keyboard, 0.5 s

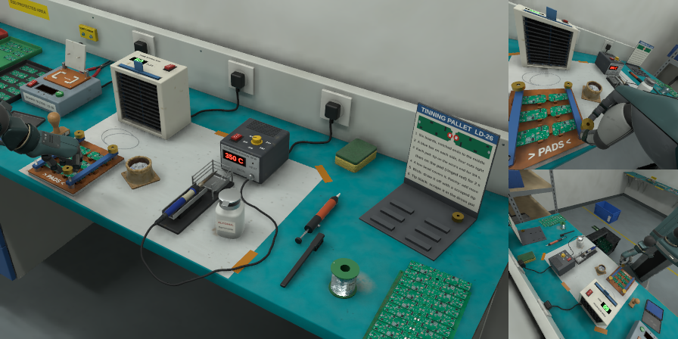R -421 847 1147, -6 95 32, 99 0 17, 11, tips 15 28 124, 15 63 126, 7 45 63. Base. Camera 917, 0 60 80, 100 0 0

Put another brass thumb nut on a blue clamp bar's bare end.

> f12 q1 x11
